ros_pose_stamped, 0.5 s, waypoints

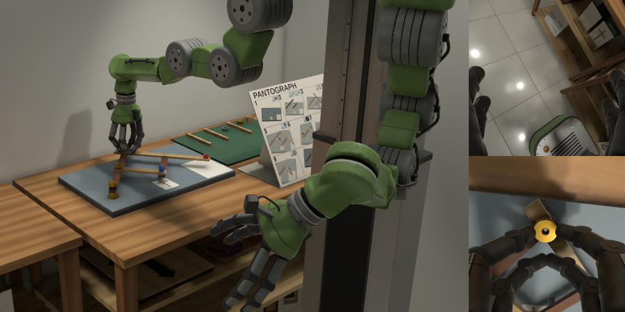R 90 -739 68, 0 0 -100, -99 -12 0, 19, tips 18 -18 146, 18 16 146, -18 4 145, -18 -6 145. L 523 192 253, 41 -55 -73, -52 -80 31, 126, tips 18 74 147, 18 -74 147, -18 -74 147, -18 74 147. Base. Camera 1137 838 809, -64 -67 -38, -73 68 2
right_pose: {position: {x: 0.0904, y: -0.7391, z: 0.0684}, orientation: {x: 0.748, y: -0.663, z: 0.000, w: 0.000}}
right_gripper: {position: 0.0187}
right_thumb: {thumb_x: 0.0178, thumb_y: -0.0182, thumb_z: 0.1462}
right_index: {index_x: 0.0184, index_y: 0.0165, index_z: 0.1461}
right_middle: {middle_x: -0.0184, middle_y: 0.0044, middle_z: 0.1454}
right_ring: {ring_x: -0.0184, ring_y: -0.0058, ring_z: 0.1454}
left_pose: {position: {x: 0.5230, y: 0.1921, z: 0.2527}, orientation: {x: 0.906, y: -0.212, z: 0.281, w: 0.237}}
left_gripper: {position: 0.1261}
left_thumb: {thumb_x: 0.0184, thumb_y: 0.0740, thumb_z: 0.1466}
left_index: {index_x: 0.0184, index_y: -0.0741, index_z: 0.1465}
left_middle: {middle_x: -0.0184, middle_y: -0.0741, middle_z: 0.1465}
left_ring: {ring_x: -0.0184, ring_y: 0.0741, ring_z: 0.1465}
base: {forward: 0.0000, left: 0.0000, turn_left: 0.000}

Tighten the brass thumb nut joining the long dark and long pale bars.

right_pose: {position: {x: 0.0969, y: -0.7388, z: 0.0683}, orientation: {x: 0.620, y: -0.784, z: -0.001, w: 0.000}}
right_gripper: {position: 0.0031}
right_thumb: {thumb_x: 0.0184, thumb_y: -0.0017, thumb_z: 0.1393}
right_index: {index_x: 0.0184, index_y: -0.0073, index_z: 0.1353}
right_middle: {middle_x: -0.0184, middle_y: -0.0178, middle_z: 0.1331}
right_ring: {ring_x: -0.0184, ring_y: 0.0154, ring_z: 0.1331}
left_pose: {position: {x: 0.5231, y: 0.1922, z: 0.2525}, orientation: {x: 0.906, y: -0.212, z: 0.280, w: 0.237}}
base: {forward: 0.0001, left: 0.0000, turn_left: 0.000}
